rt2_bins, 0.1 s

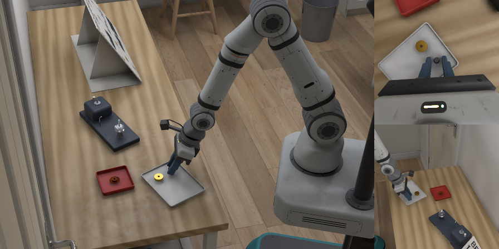R 498 113 22, 40 10 -91, 24 -97 0, 25. Camera 166 1500 1356, 16 -76 -63, -98 -21 1

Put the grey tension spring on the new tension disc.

0 128 128 128 128 128 128 235
